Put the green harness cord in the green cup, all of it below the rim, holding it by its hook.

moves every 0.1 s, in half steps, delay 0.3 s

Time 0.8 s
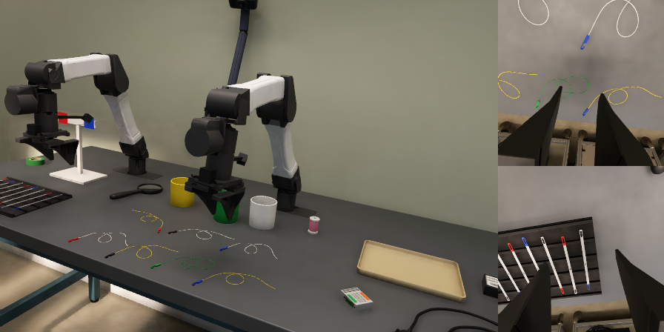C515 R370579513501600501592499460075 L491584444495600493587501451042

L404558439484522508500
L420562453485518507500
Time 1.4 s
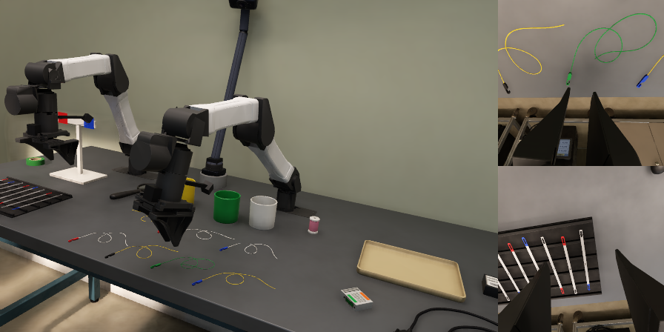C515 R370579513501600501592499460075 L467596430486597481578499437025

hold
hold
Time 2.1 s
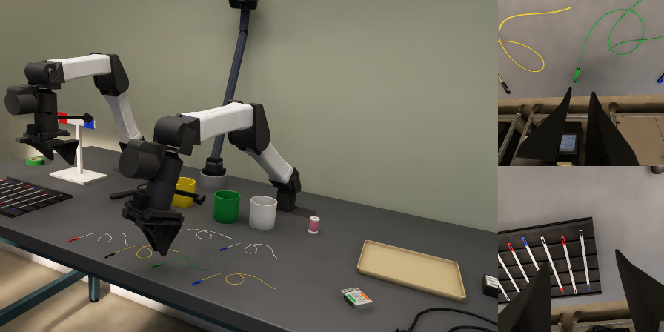C515 R370579513501600501592499460075 L463599427483596478576499435022

L495566508504506495500
L496554505505504497500
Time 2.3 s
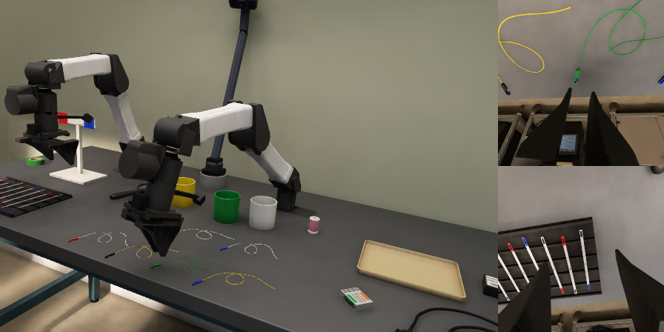C515 R370579513501600501592499460075 L462600428483596479575499434022

L499542505505504497500
L500536507505504497478
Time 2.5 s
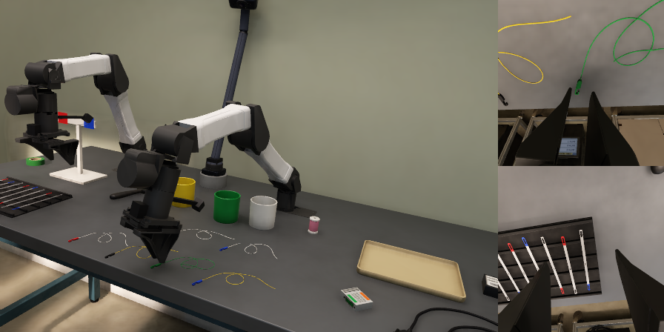C515 R370579513501600501592499460075 L462605428484596480575499433022

hold
hold
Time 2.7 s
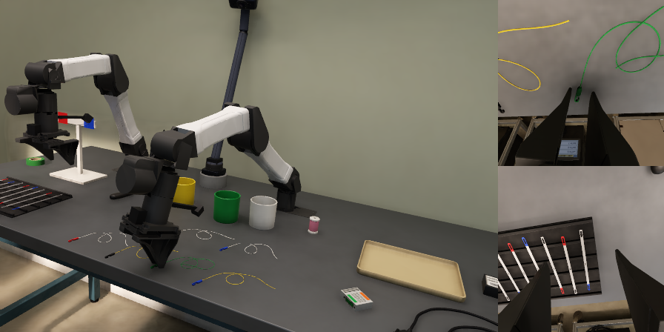C515 R370579513501600501592499460075 L461607428484597480574499433022

hold
hold
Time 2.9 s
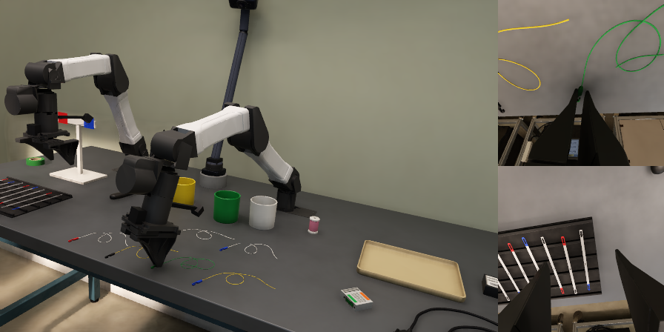C515 R370579513501600501592499460075 L461607428483596480574499433004

hold
L501524509
L502508508505502497500
L505476509500502500500
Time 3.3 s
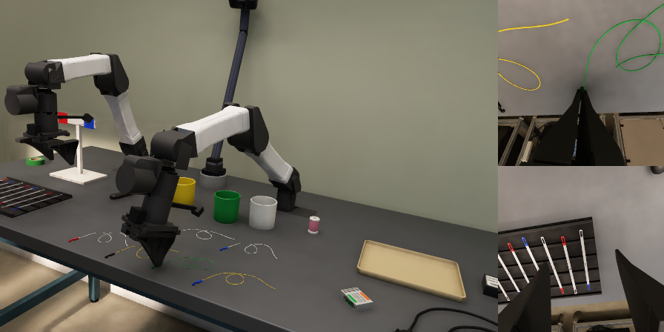C515 R370579513501600501592499460075 L461607428483596480574499433004

L507440507494500506500
L511396507484500512500
L517356508475498520500
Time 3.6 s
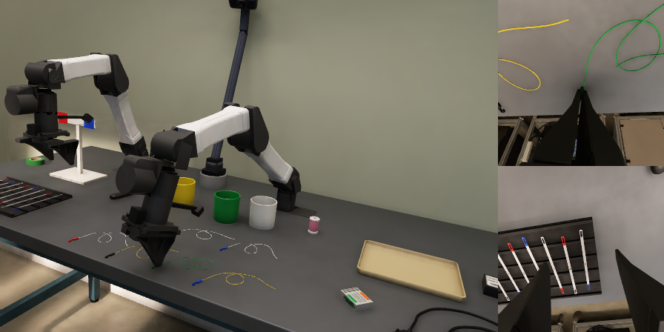C515 R370579513501600501592499460075 L462606428484597480574499433004

L523336507468496524500
L533334508466494525500
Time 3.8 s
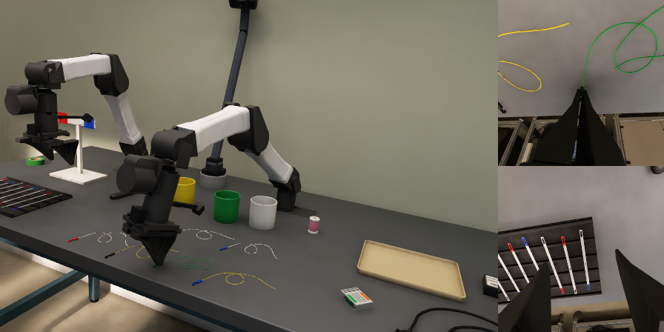C515 R370579513501600501592499460075 L462605428484597480574499433004

L542346507468492524500
L547358509471490522500
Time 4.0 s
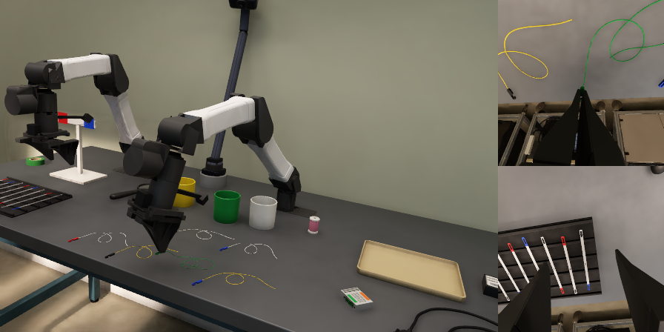C515 R370579513501600501592499460075 L464596429480595475574498433004

L546364510471490522500
L542362514471492522500
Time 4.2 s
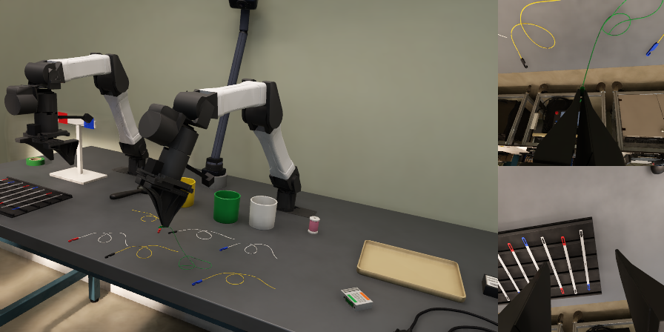C515 R370579513501600501592499460075 L465581430473590465575497434004

L535354516470492523500
L532346513470492523500
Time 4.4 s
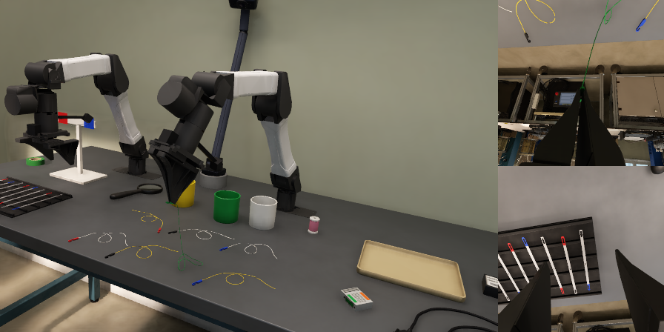C515 R370579513501600501592499460075 L469568430468584456577496436004

L529342508468492524500
L525340503466494525500
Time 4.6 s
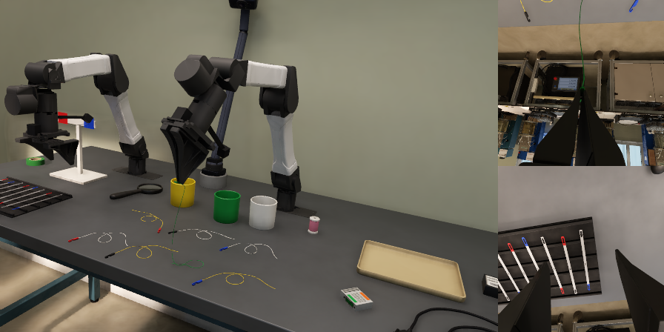C515 R370579513501600501592499460075 L472558431464578449579496438004

L521338508465494524500
L519340516467496523500
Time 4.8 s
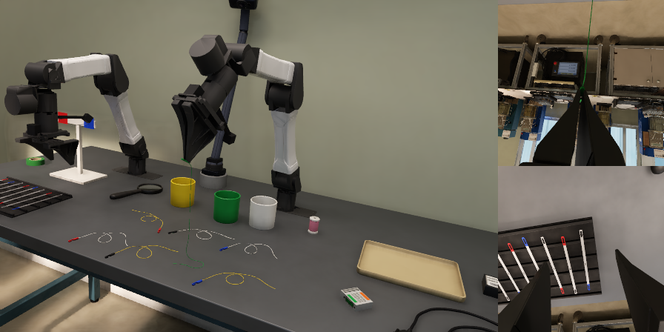C515 R370579513501600501592499460075 L475546432460571442580496440004

L516352526470498520500
L513366537473498521500
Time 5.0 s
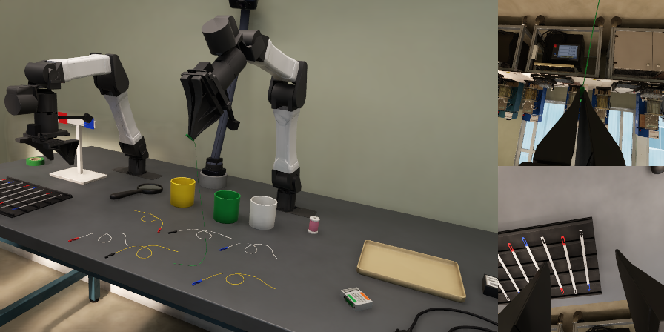C515 R370579513501600501592499460075 L476534432457563436581496442004

L518384548476500519500
L520400563482502516500
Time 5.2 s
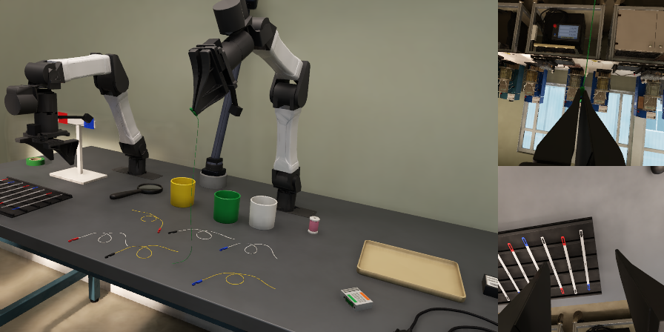C515 R370579513501600501592499460075 L477521433454554430582496443004

L522418578484506512500
L525432590487508513500
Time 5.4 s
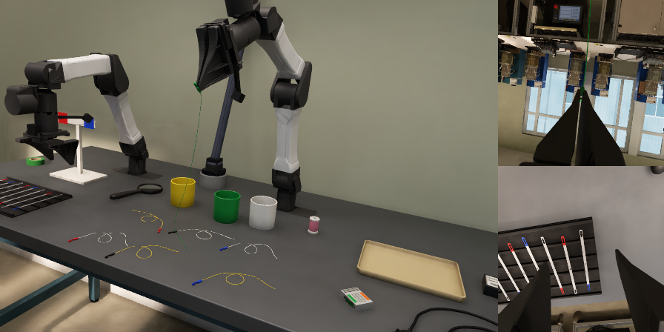C515 R370579513501600501592499460075 L478510435451545425582496443004

L529452604490510511500
L532470614495512508500
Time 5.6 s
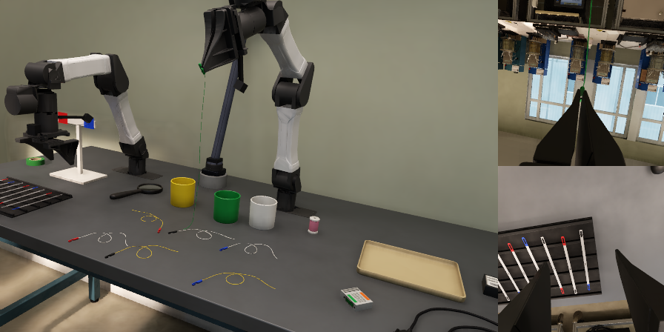C515 R370579513501600501592499460075 L479502439449538423582496443004

L531486627498516504500
L531498636501520502500
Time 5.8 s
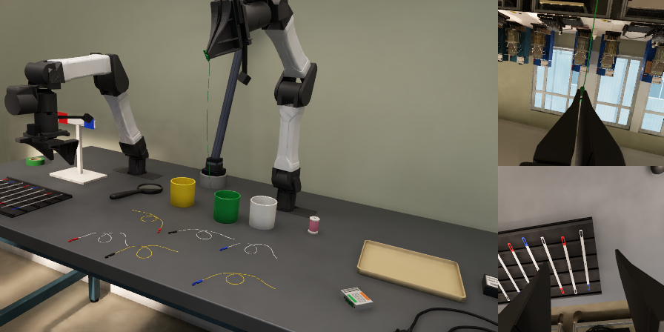C515 R371579513501600501592499460075 L481496445445533423581497441004

L530506634503522501500
L530508622504520500500
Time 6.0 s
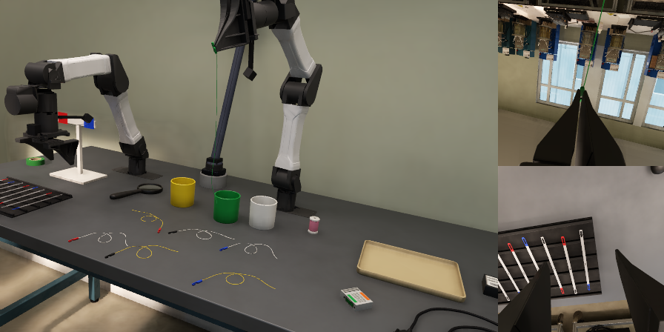C515 R370579513501600501592499460075 L484492455442529424579497439004

L526506608504520500500
L524506598504520500500
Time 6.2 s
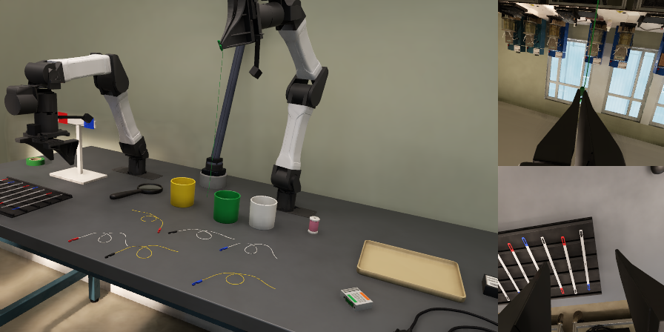C515 R370579513501600501592499460075 L486491466437528427575498434004

L522504582504518500500
L520504567503514498500
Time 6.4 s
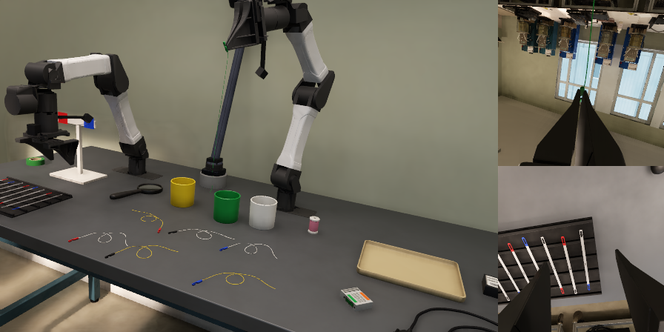C515 R370579513501600501592499460075 L488491476432528432570498429004

L517504551502510499500
L514500538500508500500
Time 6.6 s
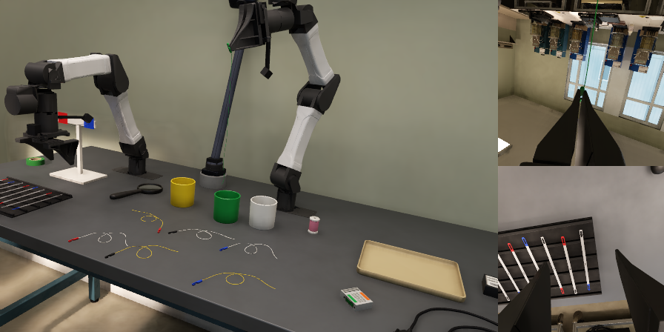C515 R370579513501600501592499460075 L490491485427528437565499424004

L513500525
L510502513
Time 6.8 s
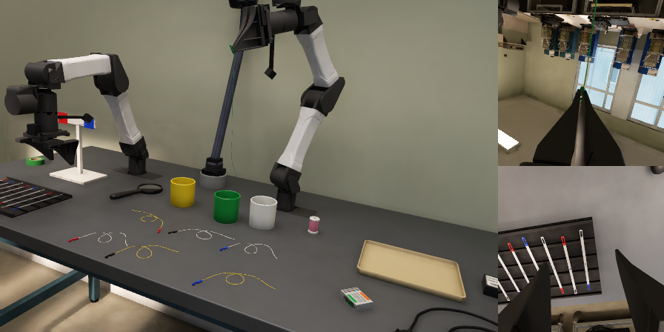C515 R370579513501600501592499460075 L491491491424529442561500420004

hold
hold
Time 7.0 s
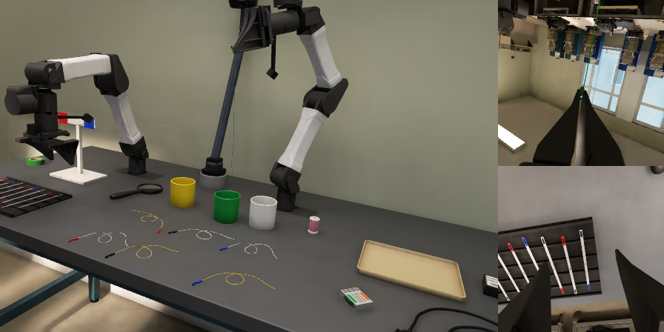C515 R370579513501600501592499460075 L492491495422529445557500418004

hold
hold
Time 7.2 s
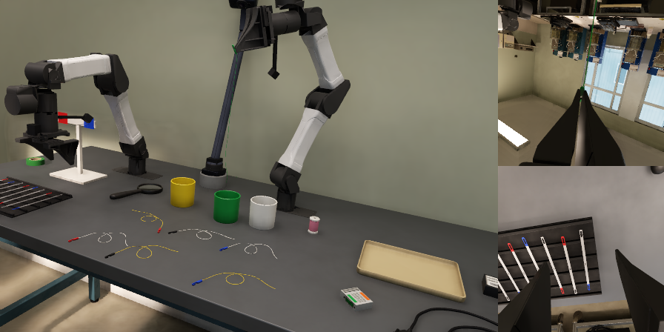C515 R370579513501600501592499460075 L492491496421528445557500418004

hold
hold
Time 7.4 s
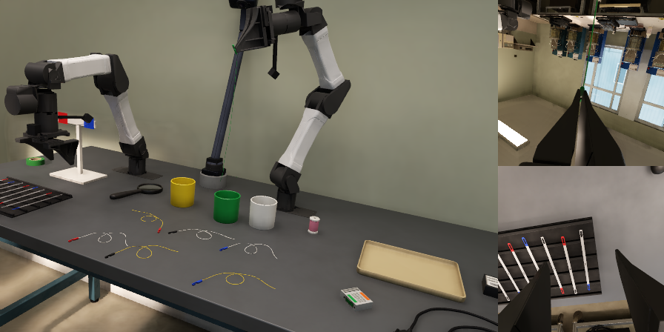C515 R370579513501600501592499460075 L492491496421528445557499418004

hold
hold
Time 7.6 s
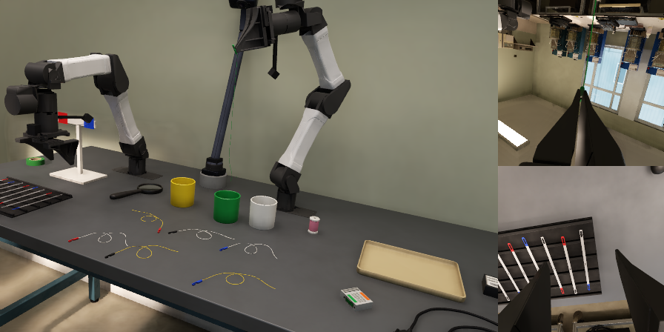C515 R370579513501600501592499460075 L492491496421528445557499418004

hold
hold
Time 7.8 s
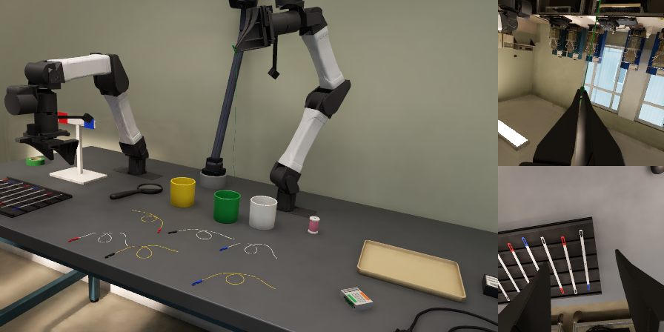C515 R370579513501600501592499460075 L492491496421528445557499418004

hold
hold
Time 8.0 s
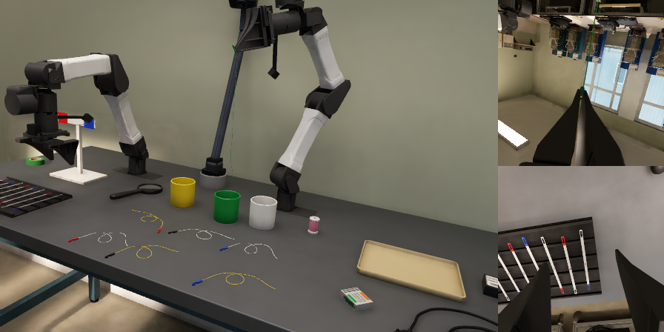C515 R370579513501600501592499460075 L492491496421528445557499418004

hold
hold
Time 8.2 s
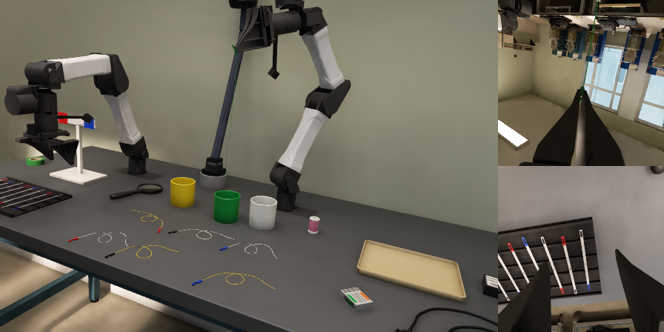C515 R370579513501600501592499460075 L492491496421528445557499418004

hold
hold
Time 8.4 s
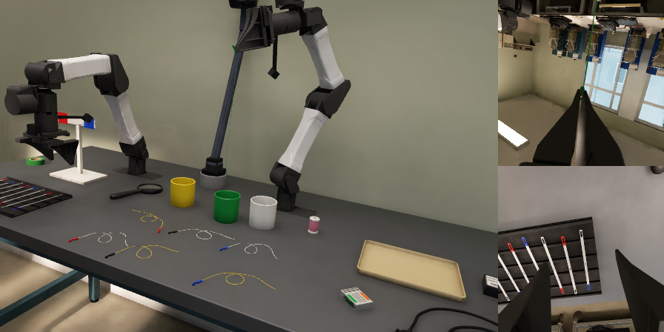C515 R370579513501600501592499460075 L492491496421528445557499418004

hold
hold
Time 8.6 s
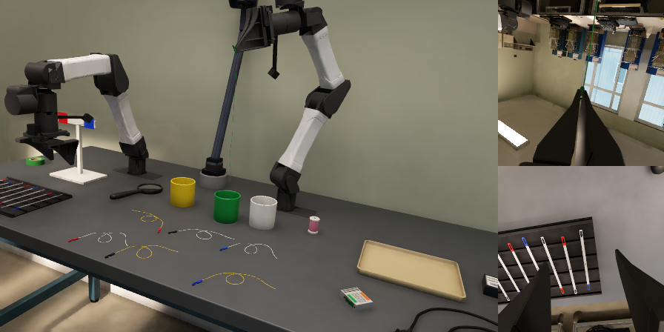C515 R370579513501600501592499460075 L492491496421528445557499418004

hold
hold
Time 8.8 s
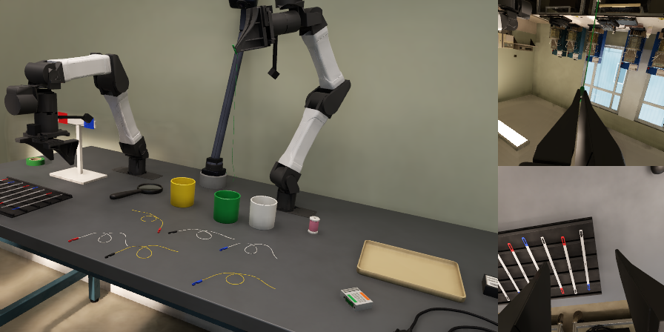C515 R370579513501600501592499460075 L492491496421528445557499418004

hold
hold
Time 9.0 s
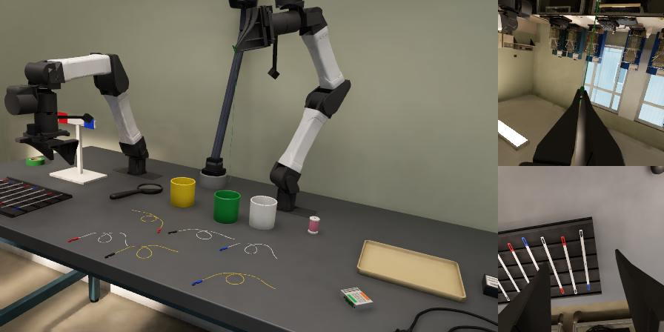C515 R370579513501600501592499460075 L492491496421528445557499418004

hold
hold
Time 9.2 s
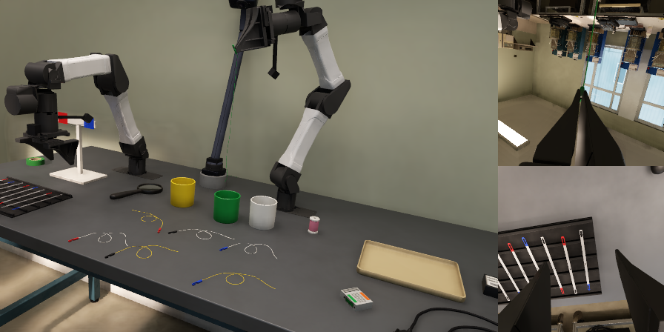C515 R370579513501600501592499460075 L492491496421528445557499418004

hold
hold
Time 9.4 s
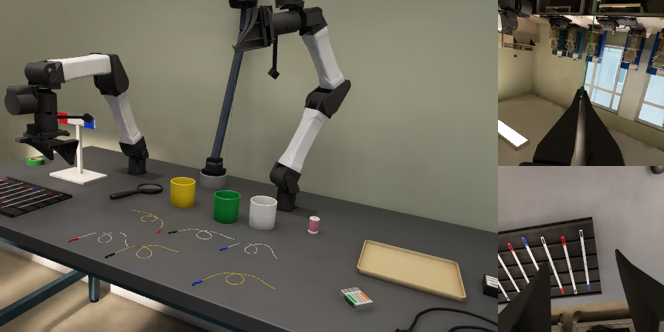C515 R370579513501600501592499460075 L492491496421528445557499418004

hold
hold
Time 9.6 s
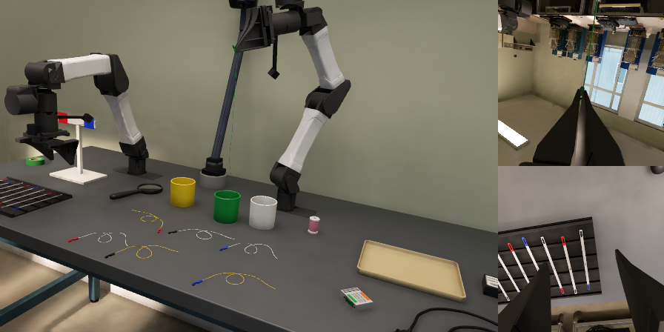C515 R370579513501600501592499460075 L492491496421528445557499418004

hold
hold
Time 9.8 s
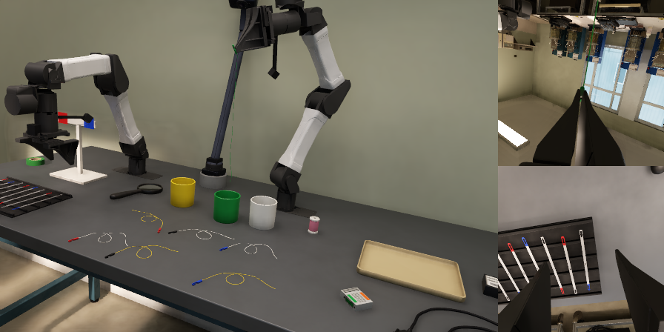C515 R370579513501600501592499460075 L492491496421528445557499418004

L507512500505498497500
L509520499506496494500
L511536498508496490500
L510554496511496487500
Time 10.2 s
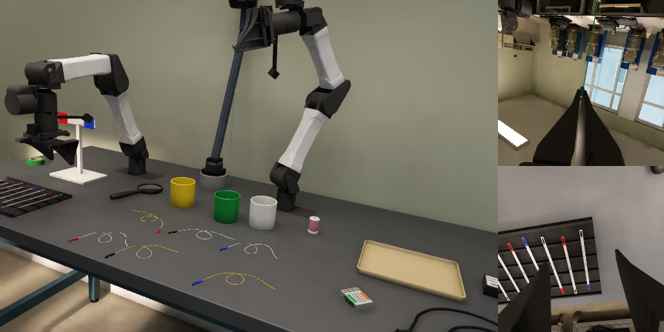C515 R370579513501600501592499460075 L492491496421528445557499418004

L506574499516496481500
L502590503520498476500
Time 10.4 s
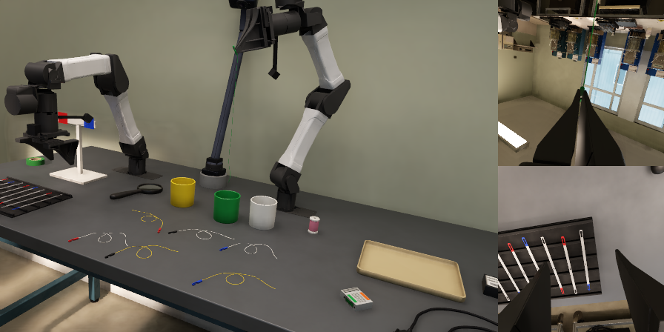C515 R370579513501600501592499460075 L493492496422529445558500418004

L499602505523498472500
L499612505525500468500
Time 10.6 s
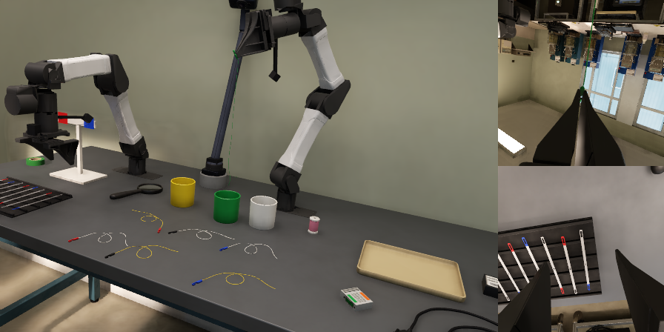C515 R370579513501600501592499460075 L493495495424533444559499419004

L499618505527500464500
L499618505529502463500
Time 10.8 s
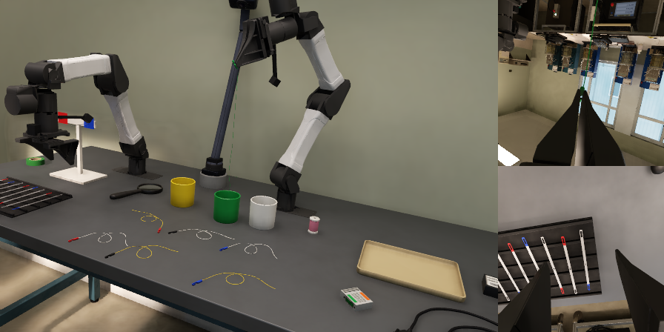C515 R370579513501600501592499460075 L493502495426540446559499419004

L499618505530502465500
L498620504532500464500
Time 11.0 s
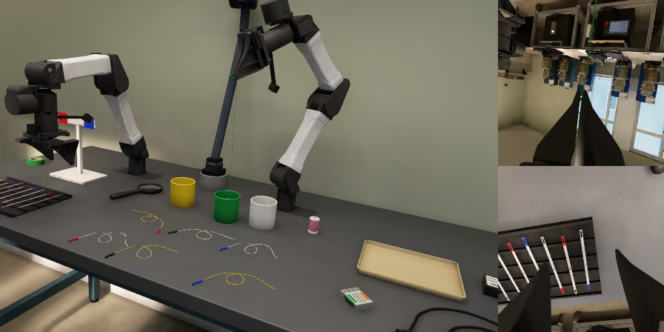C515 R370579513501600501592499460075 L493511495431550448559499420004

L499624503531500462500
L501624502532500460500
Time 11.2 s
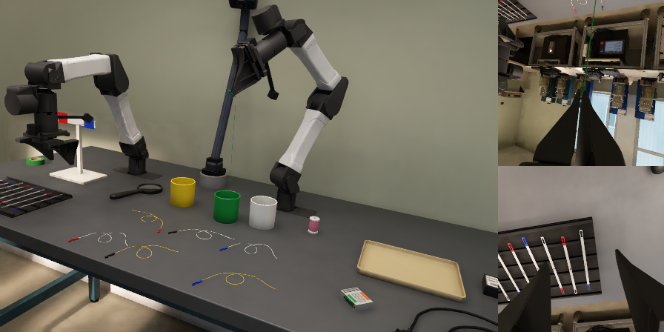C515 R370579513501600501592499460075 L493520496436561452559498419004

L509624506531500462500
L512624512529500463500
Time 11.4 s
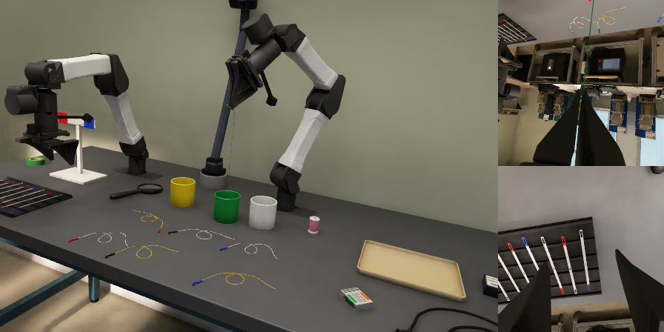C515 R370579513501600501592499460075 L492530496443570458559499419004

L516624514527502464500
L511622510529502466500
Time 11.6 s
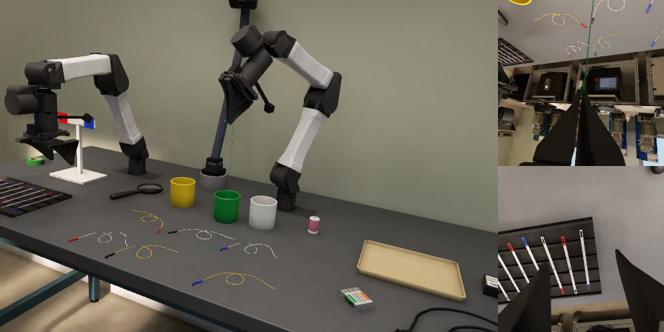C515 R370579513501600501592499460075 L492540496451579464558499419004

L510624508527500467500
L510620505525500468500
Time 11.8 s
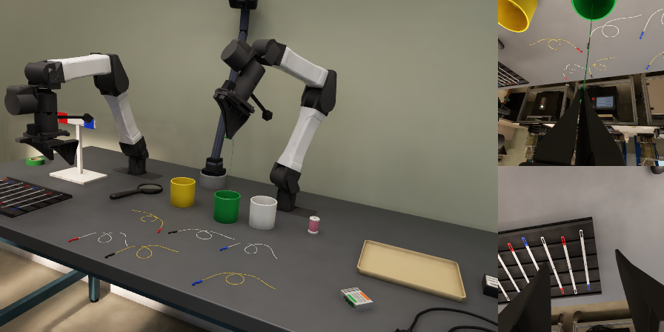C515 R370579513501600501592499460075 L493550496461587470559499419004

L510606505520500476500
L508586505513500483500
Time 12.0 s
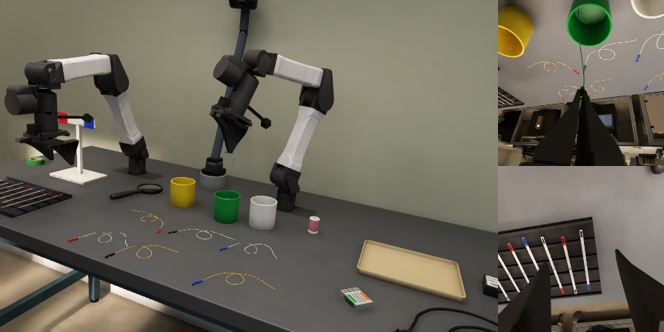C515 R370579513501600501592499460075 L494560497470593477558499419004

L505562504508502490500
L501542502
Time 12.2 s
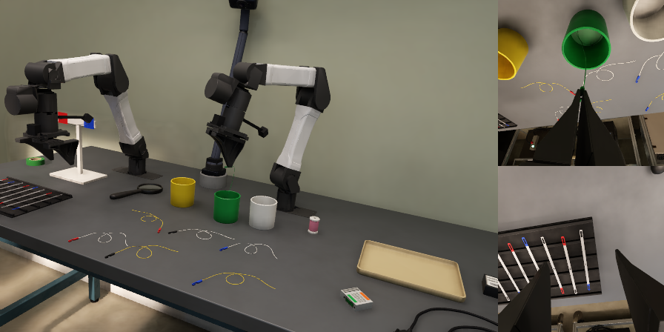C515 R370579513501600501592499460075 L495570498479596484558499419004

L499526503
hold
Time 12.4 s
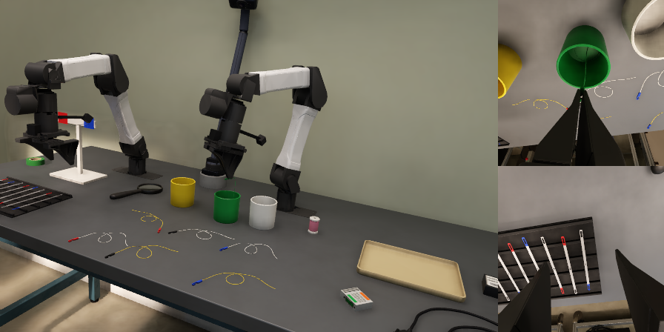C515 R370579513501600501592499460075 L495578498484598488558500419004

hold
hold
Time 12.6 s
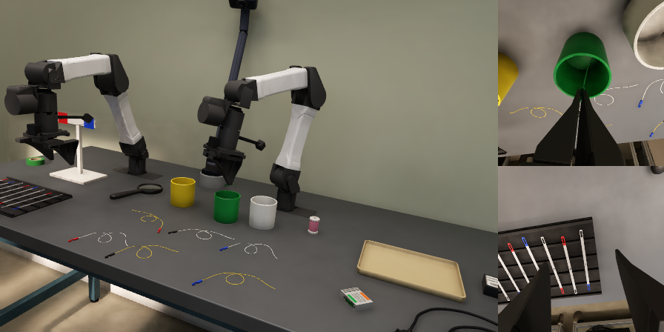C515 R370579513501600501592499460075 L495581498486598489558500418004

L500508500
L500516500
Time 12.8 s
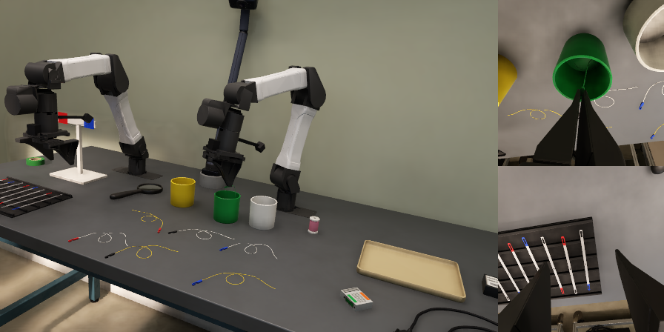C515 R370579513501600501592499460075 L495582498486598489558500418004

L503540501
L503564501
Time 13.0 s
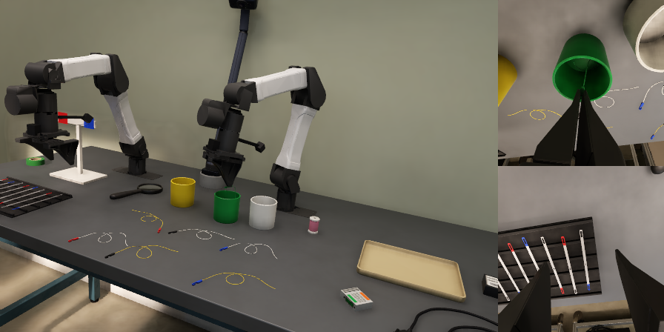C515 R370579513501600501592499460075 L495582498486598489558500418004

L502576503
L501574502
